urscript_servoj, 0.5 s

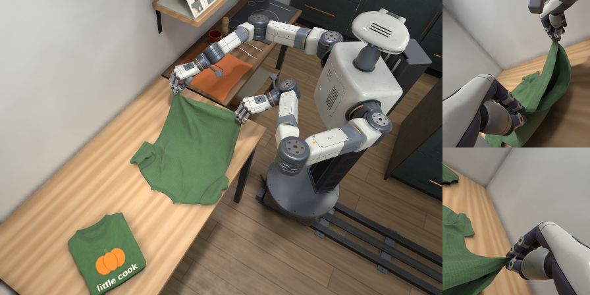R joints 79 41 -76 88 -134 42 -139, 735 -145 962, 41 15 -90, 85 30 44, 0, tips 17 41 126, 24 54 126, 6 51 127, -13 47 122, -27 48 109. L joints 94 19 -96 129 31 -109 107, 489 15 960, 43 4 -90, -90 -9 -43, 0, tips 15 -38 125, 21 -52 126, 4 -52 126, -12 -47 122, -27 -49 110. Torso joints 604. Base. Camera 741 790 1917, -13 -55 -83, -99 14 7
servoj([1.3809, 0.7147, -1.3237, 1.5403, -2.3437, 0.7374, -2.4284]) # right
rq_move(255) # right
set_thumb([0.017, 0.041, 0.126]) # right
set_index([0.024, 0.054, 0.126]) # right
set_middle([0.006, 0.051, 0.127]) # right
set_ring([-0.013, 0.047, 0.122]) # right
set_little([-0.027, 0.048, 0.109]) # right
servoj([1.6356, 0.3386, -1.6726, 2.2518, 0.5488, -1.9044, 1.8758]) # left
rq_move(255) # left
set_thumb([0.015, -0.038, 0.125]) # left
set_index([0.021, -0.052, 0.126]) # left
set_middle([0.004, -0.052, 0.126]) # left
set_ring([-0.012, -0.047, 0.122]) # left
set_little([-0.027, -0.049, 0.110]) # left
set_torso([0.604])
set_base([0.000, 0.000, 0.0000])

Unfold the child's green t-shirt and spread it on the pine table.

servoj([1.3160, 0.8511, -1.3328, 1.6454, -2.3577, 0.7180, -2.4077]) # right
set_thumb([0.018, 0.075, 0.109]) # right
set_index([0.019, 0.035, 0.117]) # right
set_middle([0.005, 0.039, 0.121]) # right
set_little([-0.027, 0.049, 0.109]) # right
servoj([1.6590, 0.1619, -1.7782, 2.1980, 0.6138, -1.9132, 2.0412]) # left
set_thumb([0.019, -0.071, 0.110]) # left
set_index([0.019, -0.032, 0.117]) # left
set_middle([0.005, -0.041, 0.120]) # left
set_little([-0.027, -0.049, 0.109]) # left
set_torso([0.600])
set_base([0.000, 0.000, -0.0003])
